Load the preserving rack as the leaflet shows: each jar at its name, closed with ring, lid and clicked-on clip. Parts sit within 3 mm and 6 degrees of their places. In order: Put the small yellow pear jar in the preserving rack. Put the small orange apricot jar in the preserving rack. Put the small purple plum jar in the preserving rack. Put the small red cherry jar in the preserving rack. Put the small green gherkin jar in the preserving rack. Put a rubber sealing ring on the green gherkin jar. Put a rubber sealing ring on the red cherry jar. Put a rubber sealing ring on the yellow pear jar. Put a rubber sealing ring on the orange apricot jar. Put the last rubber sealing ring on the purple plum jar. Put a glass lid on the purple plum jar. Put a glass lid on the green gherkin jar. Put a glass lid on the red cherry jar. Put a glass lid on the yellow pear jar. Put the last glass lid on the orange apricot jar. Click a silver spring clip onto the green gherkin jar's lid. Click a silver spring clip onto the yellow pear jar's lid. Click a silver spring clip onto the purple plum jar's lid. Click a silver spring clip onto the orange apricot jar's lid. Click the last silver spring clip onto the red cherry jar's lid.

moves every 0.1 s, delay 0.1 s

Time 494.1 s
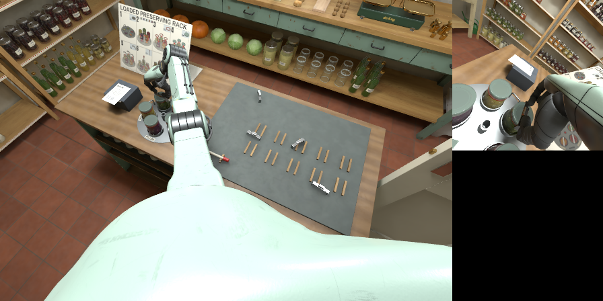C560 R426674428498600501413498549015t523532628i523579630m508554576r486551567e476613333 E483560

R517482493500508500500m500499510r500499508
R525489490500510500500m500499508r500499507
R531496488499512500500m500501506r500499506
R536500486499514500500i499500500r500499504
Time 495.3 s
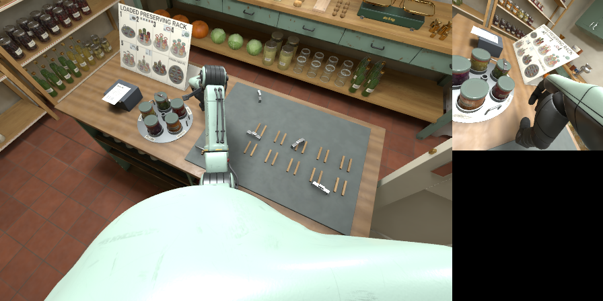C560 R475669409499600502461498592021t523529628i522584630m508553590r487549580e494646304 E483560

R549505481499519499500
R549505481499519499500
R549506482499518499500
R549506482499518499500
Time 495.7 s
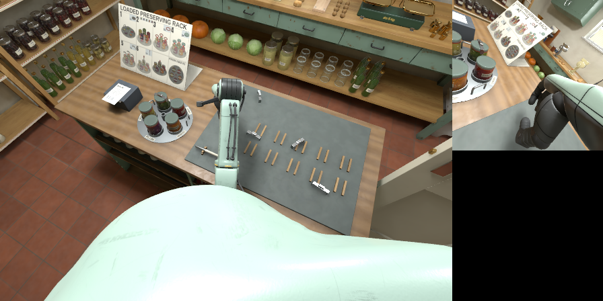C560 R496671401499600502489498599021t523529628i522584630m508553590r487549580e499652294 E483560

R549505482500519499500
R549505482500519499500
R549505482499519499500
R549505482499519499500
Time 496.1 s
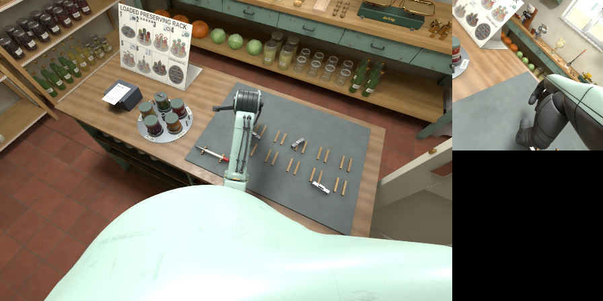C560 R515673394500600502513498599021t523529628i522584630m508553590r487549580e503655286 E483560

R549505482500519500500
R549504482500519500500
R549503482499519499500
R548504482499519499500
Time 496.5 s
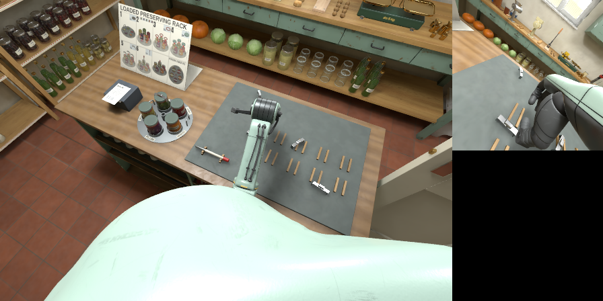C560 R539675385500600502544498590021t523529628i522584630m508553590r487549580e506657281 E483560

R549504482499519499500
R549503482499518499500
R549501482500518499500
R547501482500518499500
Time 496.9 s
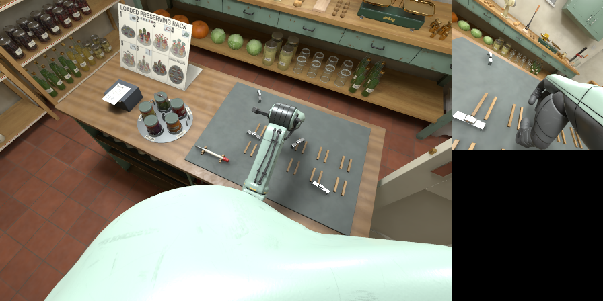C560 R560677377500600501567499574021t523529628i522584630m508553590r487549580e510657280 E483560

R543502484500517499500
R536505487499515499500
R524509491499511499500
R512511496500506499500
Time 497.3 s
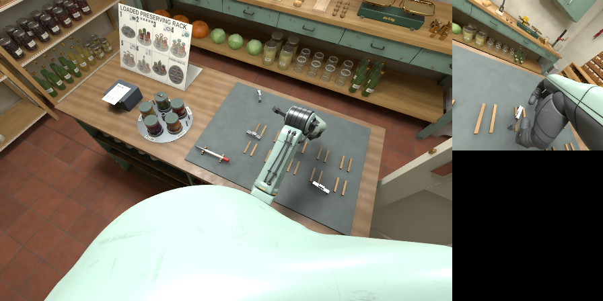C560 R578678370501600501583499556021t523529628i522584630m508553590r487549580e515656281 E483560

R505507498
hold
R499500500
hold
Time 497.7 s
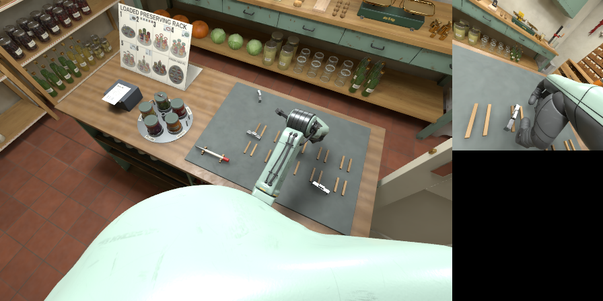C560 R580681369501600501585498553021t523529628i522584630m508553590r487549580e515656280 E483560

hold
R498507503i500499500
R497514505t500502500i500499500
R497519505500501500500t500503500i501497499m500500499r500500499
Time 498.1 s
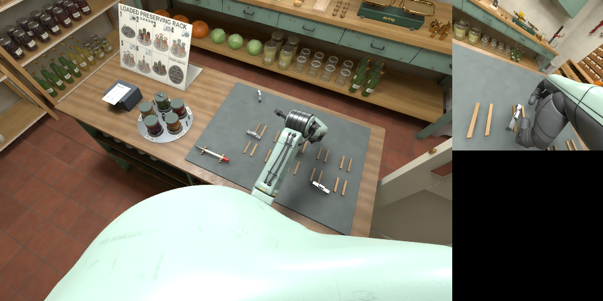C560 R579683370502600501585498553021t523529628i523584630m508553590r487549580e515656280 E483560

R498520505t499501500i500499500m500499500r500499500
R498517503i500499500
R499511501500500500500t500503499i500496499m500500498r500500499
R500505499t500500501i500499500m500501500r500501500
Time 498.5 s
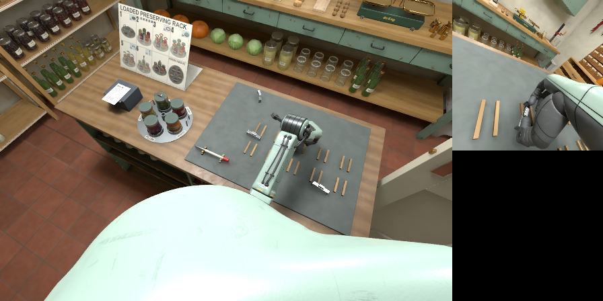C560 R578691372501600501585498552018t522530628i523582630m508552590r487548580e514656279 E483560

Rt500501500i500498500
R500500500t500500501i500501501m500500501r500500501
Rt500501500i500499500
Rt500504500i500496500
Rt500505500
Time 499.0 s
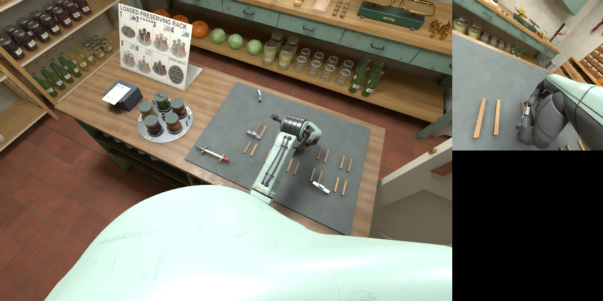C560 R578691372501600501585498552015t522532629i523580630m508553589r487548580e514657279 E483560

Ri500496500
Rt500498500i500496500
Rt500498500i500500501
Rt501502499i501497499m500500499r500500498
Rt501507497i501494497m500500496r500500496
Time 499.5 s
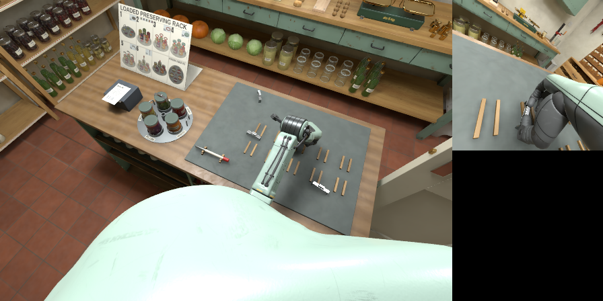C560 R578691372501600501585498552011t522534629i524575630m508553589r487548580e514657279 E483560

Rt501510496i501492496
Rt500508497m500500496r500500496
Rt501509497i502491496m500500496r500500497
Ri502490496m500500496r500500497
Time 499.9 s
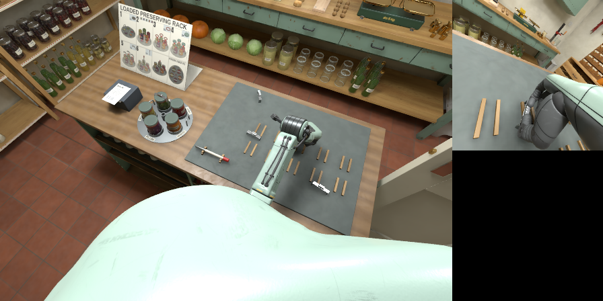C560 R578691372501600501585498552008t523536628i524575630m508553585r487549575e514657279 E483560

Rm500500496r500501497
R499499500t500509497m500500496r500501497
R496493501500498500500
R491486502500495500500m500500497r500501497
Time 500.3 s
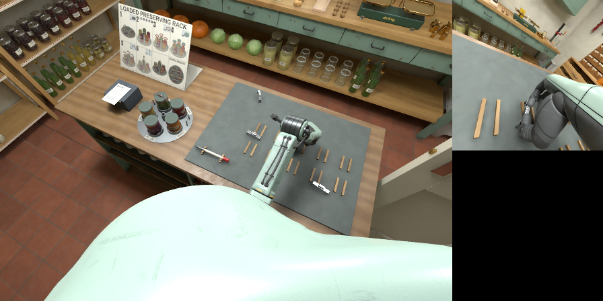C560 R578691372501600501585498553008t523536628i524574630m508553579r487549571e514657279 E483560

R478487505500491500500
R464493509500487500500m500501498r500501498
R454497511500484500500t501509496r500501498
R450497512500483500500
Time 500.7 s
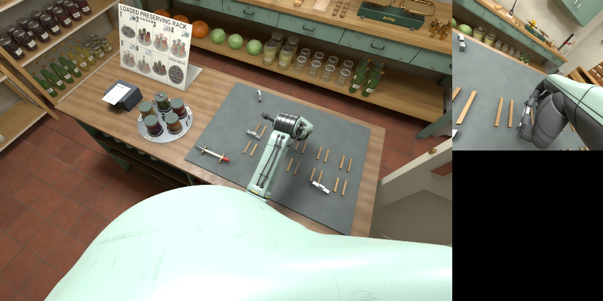C560 R566686375502600501575498566008t522536628i524574630m508553577r487551569e511657278 E483560

R449497512500482501500
R449496512500481501500
R449494512500482501500
R448494512500482501500
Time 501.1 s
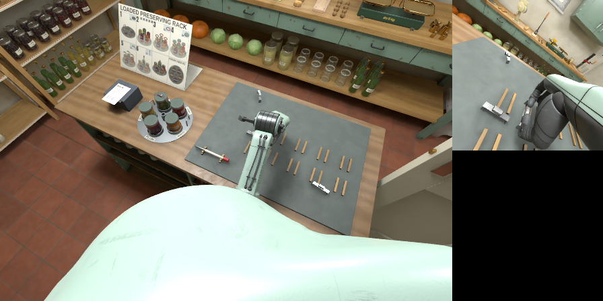C560 R544685380502600501555498584008t522537628i524574630m508554576r486551567e506659275 E483560

R448493513500481501500
R449492513500482501500
R450490513500482501500
R450490512499482501500
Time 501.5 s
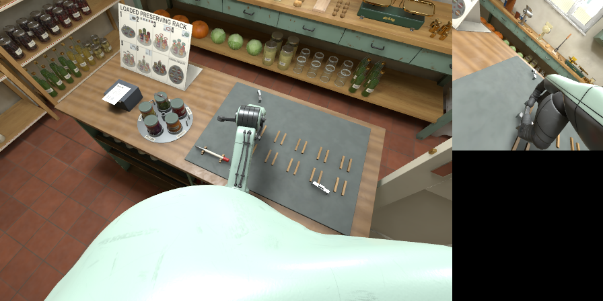C560 R521681385501600502530498595008t522537628i524574630m508554576r486551567e502659276 E483560

R450490512500482501500
R450489513500482501500
R450489512500481501500
R450489513500481501500
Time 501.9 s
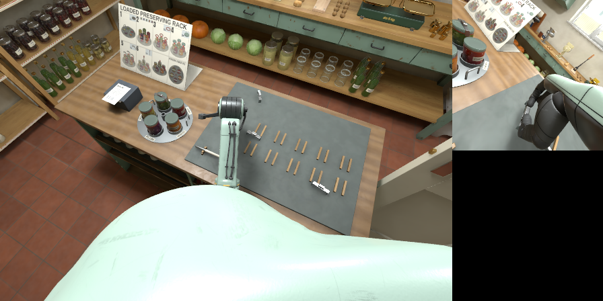C560 R499677391501600501503499600008t522537628i524574630m508554576r486551567e499657281 E483560

R450489513500482501500
R450489513500482501500
R450490512500482502500
R449490512500482502500
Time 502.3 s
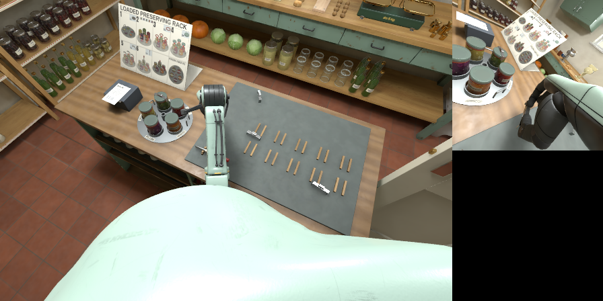C560 R477672396501600501475499597008t522537628i524574630m508554576r486551567e494654290 E483560

R449490512500482501500
R449490513500482501500
R449492513500482501500
R450493513500482501500
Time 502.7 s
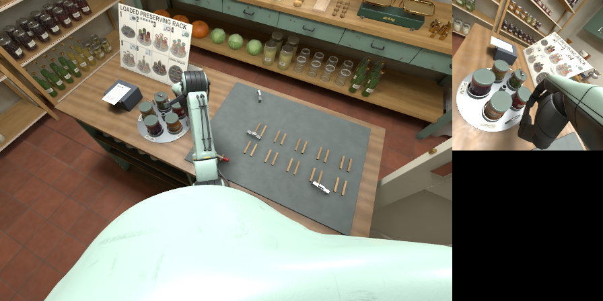C560 R454668402500600501449499586008t522537628i524574630m508554576r486551567e488649300 E483560

R450493513500482501500
R449494513501482501500
R449496513501482501500
R450498513500482501500
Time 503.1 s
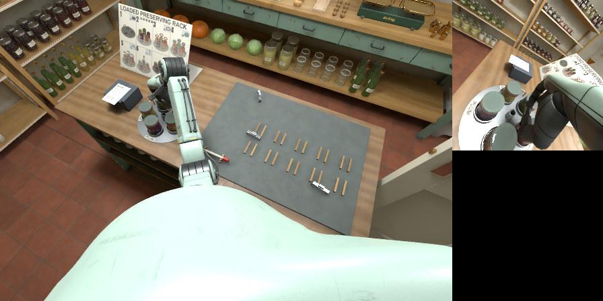C560 R432666407500600500428500569008t522537628i524574630m508554576r486551567e480640310 E483560

R455500512500484501500
R461502510501487501500
R474507507501490501500
R486511504501494501500
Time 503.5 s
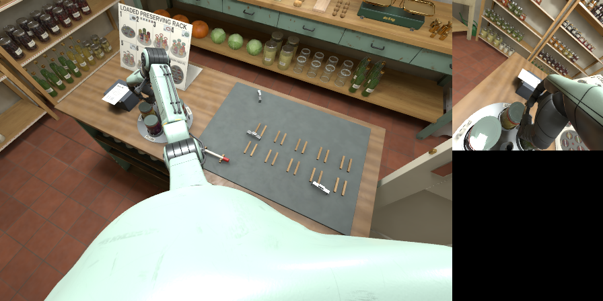C560 R413667411499600500414500551008t522537628i524574630m508554576r486551567e471628320 E483560

R495508502
hold
hold
hold
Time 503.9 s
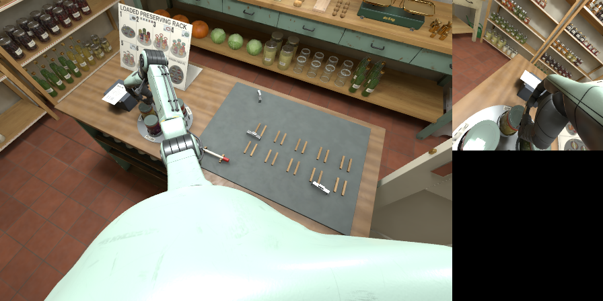C560 R411669412499600500412499548008t522537628i524574630m508554576r486551567e470626322 E483560

R499506500499499498500
R499511501498498497500
R499514501
R500515501500500499500
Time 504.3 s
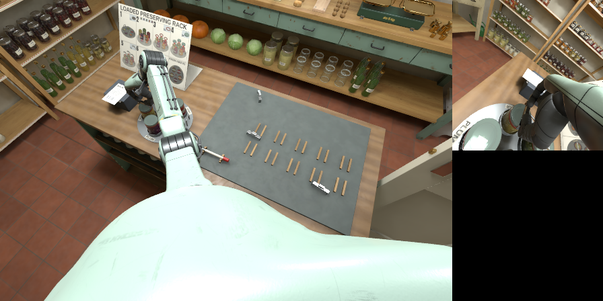C560 R411673412501600498411502546008t522537628i524574630m508554576r486551567e469624323 E483560

R500516499
R500516499
R500519499
R500523499
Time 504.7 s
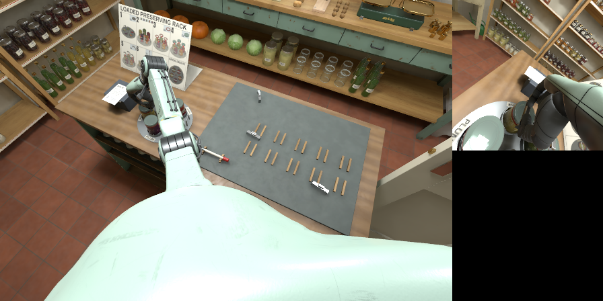C560 R410677413501600500411501546009t523536628i524575629m508554576r486551567e468624324 E483560

R500522499
hold
R500514499
R500506499
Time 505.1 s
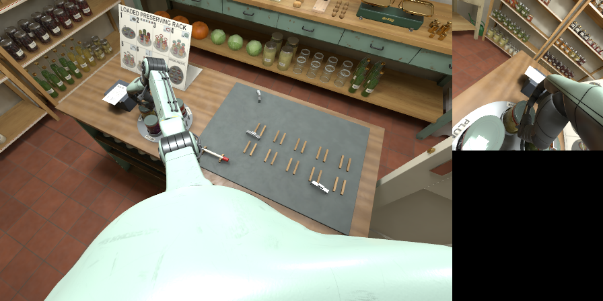C560 R410677414500600500411500546009t523536627i524575628m508554576r486551567e468624325 E483560

R500500499
R501495499
R501494499
hold
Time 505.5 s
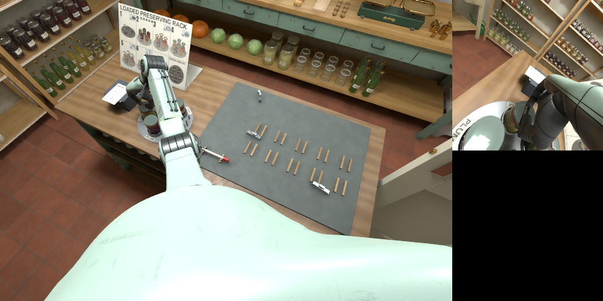C560 R411676412502600499411502546009t523536628i524574630m508554576r486551567e469624323 E483560

Rt501511496r500501500
hold
hold
hold
R499502500
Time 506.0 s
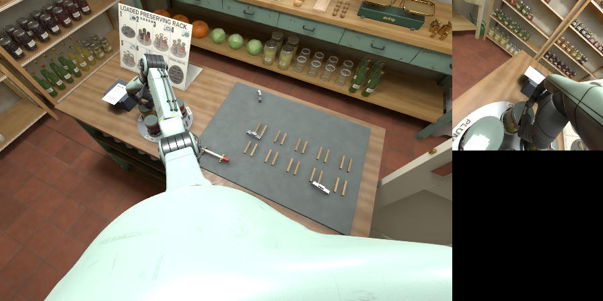C560 R411676412502600499411502546008t523537629i524574630m508554576r486552567e469624323 E483560

R499504500t500508496i501492496
R499504500t500503499i500497499
Rt500499500i500501500
hold
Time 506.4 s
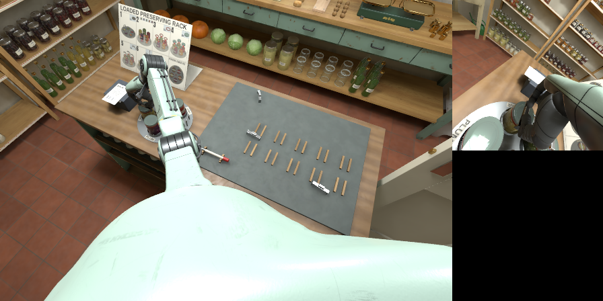C560 R410676413502600499411502546008t522536629i524574630m508554576r486552567e468624324 E483560

Rt500499500
Rt500498500i500502500
Rt501496501i500504500
Rt501494501i500505500
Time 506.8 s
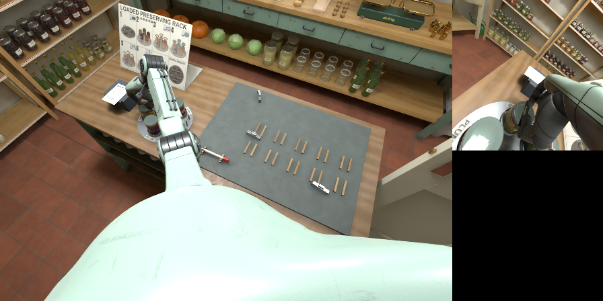C560 R410676413502600499411502546010t522535628i524575630m508554576r486552567e468624324 E483560

hold
Rt500499500
Rt500502500i499502501
hold
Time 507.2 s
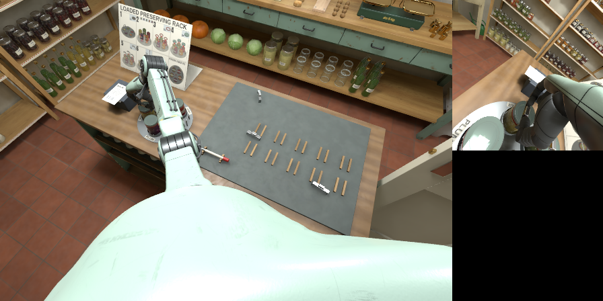C560 R410677413502600499411502546017t523530629i524579630m508554576r486552567e468624323 E483560

hold
hold
R500492500
R502482501t500499500i499504501m500499503r500499502
R510479503500503500500t499497500i499505500m500499507r500497507
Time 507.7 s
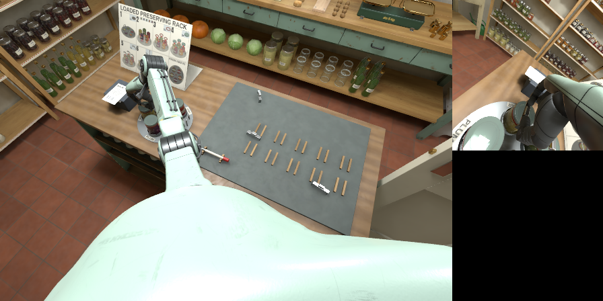C560 R410676412502600499411502546016t523532629i523580631m508554576r486552567e469624323 E483560

R521482504500506500500i499503500m500498509r500497508
R535490507500508500500m500499508r500498508
R547496511500510500500m500500506r500499506
R553501512500512500500
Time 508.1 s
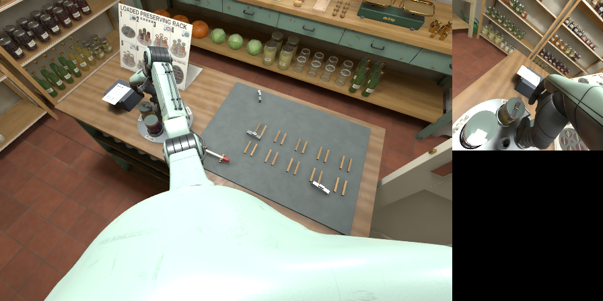C560 R419668415502600499415502553020t522529629i522584631m508552585r487549575e473626323 E483560

R553502512500513500500m500501502r500500502
R553504511500512500500r500500501
R553504512500512500500m500500501
R553505512500512500500
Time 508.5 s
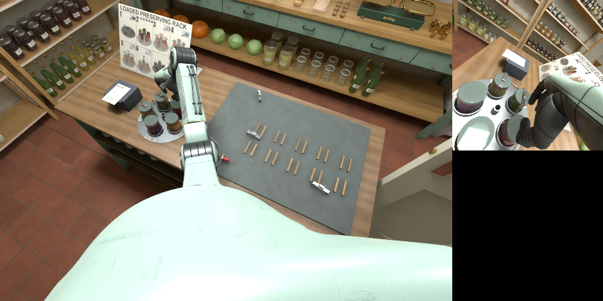C560 R443669420501600499427501568021t522529629i522584631m508552589r487548579e483631321 E483560

R553505512501512500500
R553506512501513499500
R553506512500513499500
R552506512500512500500
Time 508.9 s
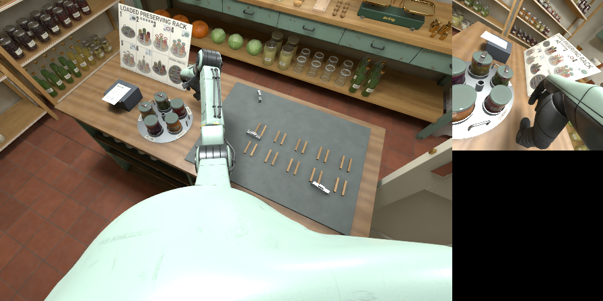C560 R466671425500600500441500581020t522529629i522584631m508552589r487548580e493633320 E483560

R553506512501512500500
R553506511501512499500
R554506512501512499500
R553505512500512500500
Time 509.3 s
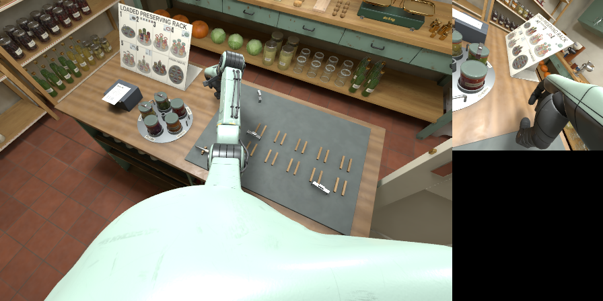C560 R490674430500600500457500590020t522529629i522584631m508552589r487548580e501632321 E483560

R553504512501513500500
R553504512501513500500
R553504512501512499500
R553502512501512499500
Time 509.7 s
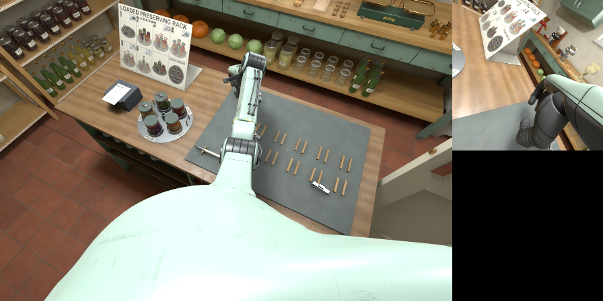C560 R513676435499600500475500597020t522529629i522584631m508552589r487548580e510629323 E483560

R552502511501512500500
R548502511501512500500
R541503509501510499500
R528507506501507499500
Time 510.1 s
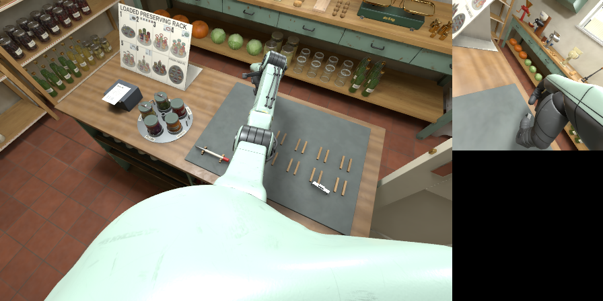C560 R536677440499600501493499600020t522529629i522584631m508552589r487548580e520621328 E483560

R515511504501505499500
R505509502
hold
hold
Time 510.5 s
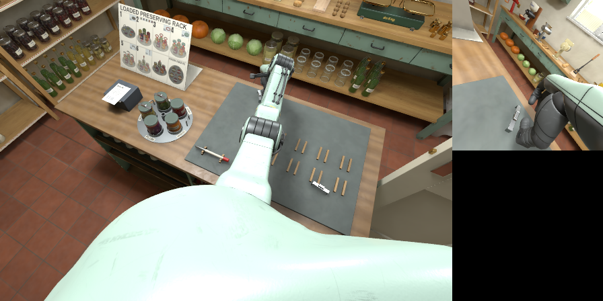C560 R545681442500600502501498600020t522529629i522584631m508552589r487548580e523616330 E483560

hold
hold
R497506499t500502499i500498499
R495513499
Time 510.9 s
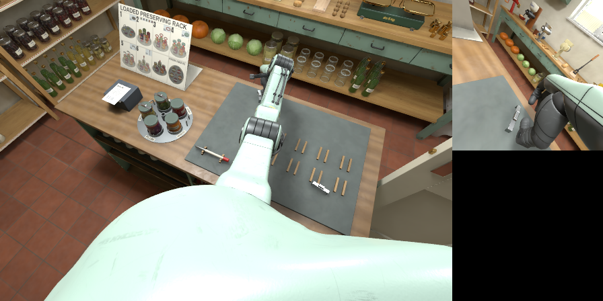C560 R545681442500600502501498600020t522529629i522584631m508552589r487548580e523616330 E483560

R495519499500499500500t501505498i501495498m500500498r500500498
R496519499t500502500i500498500m499500500r500500501
R498516499t500502500i500497500m500500499r500500499
R500511499500500500500t500498501i500501501m500500501r500500501
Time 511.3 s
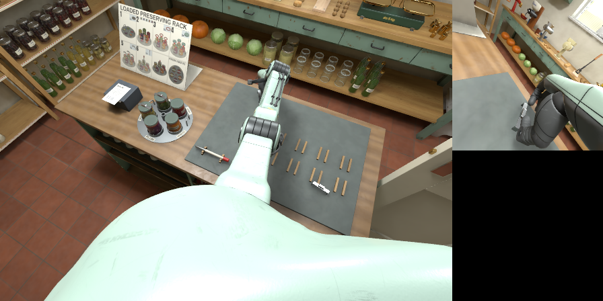C560 R543688442500600502500498600015t523532628i523580629m508552588r487548579e522616330 E483560

R500505500t500499500
hold
hold
Rt500501500i500499500
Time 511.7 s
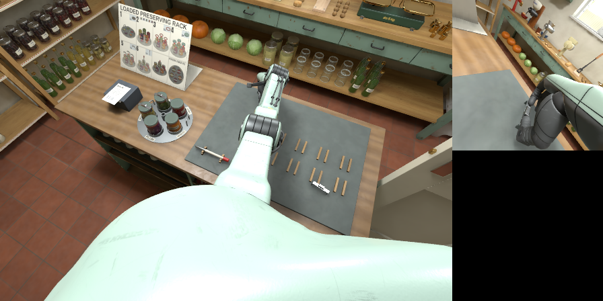C560 R542691442500600502500498600016t522531628i523581630m508552589r487548580e522615331 E483560

Rt500504500i500496500
Rt500504500
Rt500504500i501496500
Rt500498500i501496500
